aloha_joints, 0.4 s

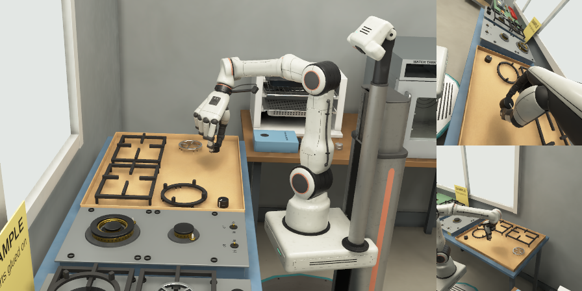R joints 56 -6 109 1 107 -147, 358 -231 917, 1 -2 -100, 63 77 -1, 17, tips 21 40 176, 22 93 178, 9 64 89, -14 61 80, -31 59 73. Torso joints 289. Base. Camera 693 1607 1676, -17 -91 -38, -98 17 3
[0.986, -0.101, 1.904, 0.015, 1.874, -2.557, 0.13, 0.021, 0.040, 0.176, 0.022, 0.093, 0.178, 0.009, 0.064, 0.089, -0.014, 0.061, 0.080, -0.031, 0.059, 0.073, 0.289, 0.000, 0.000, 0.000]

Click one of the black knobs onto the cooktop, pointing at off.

[0.755, -0.202, 1.999, 0.001, 1.904, -2.576, 0.03, 0.021, 0.045, 0.175, 0.022, 0.088, 0.177, 0.009, 0.064, 0.091, -0.015, 0.060, 0.081, -0.030, 0.058, 0.074, 0.289, 0.000, 0.000, 0.000]
